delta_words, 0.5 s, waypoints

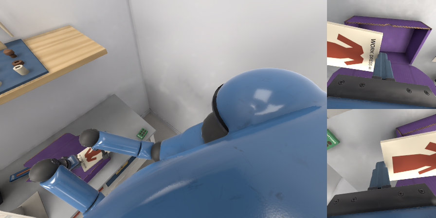R -346 673 188, -15 97 18, -72 2 -69, 0. L -471 671 66, -18 97 17, -72 -1 -70, 0. Base. Head -34 57. Camera 1675, 0 84 54, 100 0 0

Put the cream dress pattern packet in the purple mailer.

R left 2 up 1 near 4 tipleft 1 open 1 L right 3 away 2 tipright 1 open 2 B495523527
